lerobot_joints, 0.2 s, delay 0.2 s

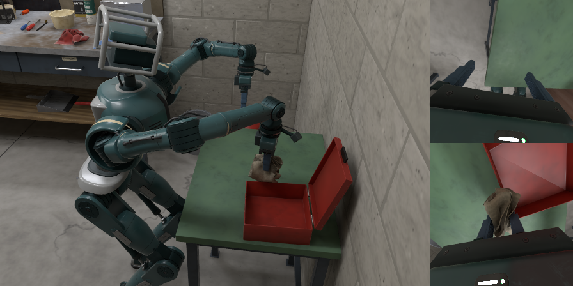R joints 121 20 -115 77 -59 84 -127, 520 -102 955, 1 0 -100, -7 -100 0, 30. L joints 112 72 -93 113 112 -94 47, 390 292 951, 2 -22 -98, 7 -97 22, 110. Torso joints 263. Base. Camera 545 -1124 1743, -16 80 -57, 98 20 0
{"right_j1.pos": 120.5, "right_j2.pos": 20.1, "right_j3.pos": -115.1, "right_j4.pos": 77.5, "right_j5.pos": -59.5, "right_j6.pos": 84.1, "right_j7.pos": -126.6, "right_grip.pos": 28, "left_j1.pos": 111.6, "left_j2.pos": 72.1, "left_j3.pos": -93.0, "left_j4.pos": 112.9, "left_j5.pos": 111.5, "left_j6.pos": -94.1, "left_j7.pos": 47.5, "left_grip.pos": 100, "t1.pos": 263.5, "forward.pos": 0.0, "left.pos": 0.0, "turn_left.pos": 0.0}

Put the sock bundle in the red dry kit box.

{"right_j1.pos": 117.0, "right_j2.pos": 26.8, "right_j3.pos": -114.8, "right_j4.pos": 69.4, "right_j5.pos": -63.8, "right_j6.pos": 87.9, "right_j7.pos": -147.8, "right_grip.pos": 27, "left_j1.pos": 111.6, "left_j2.pos": 72.1, "left_j3.pos": -93.0, "left_j4.pos": 112.9, "left_j5.pos": 111.6, "left_j6.pos": -94.1, "left_j7.pos": 47.5, "left_grip.pos": 100, "t1.pos": 263.6, "forward.pos": 0.0, "left.pos": 0.0, "turn_left.pos": 0.0}
